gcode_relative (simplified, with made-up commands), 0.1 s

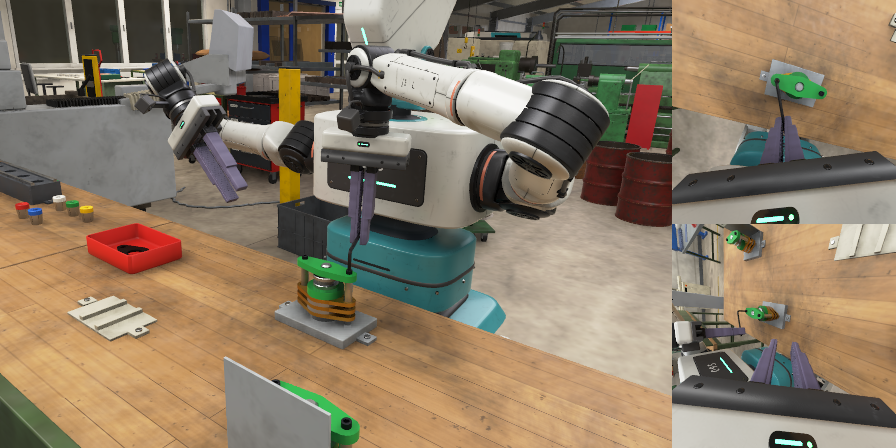R 281 -210 174, 0 71 -70, 0 -70 -71, 26. L 239 41 135, 0 -4 -100, 41 -91 3, 4. Base. Camera 893 497 418, -75 -58 -32, -62 79 2

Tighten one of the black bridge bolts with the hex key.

T2 G91 G1 X0.4 Y-0.7 Z0.0 A0.1 B-0.3 C-0.3 S0.0
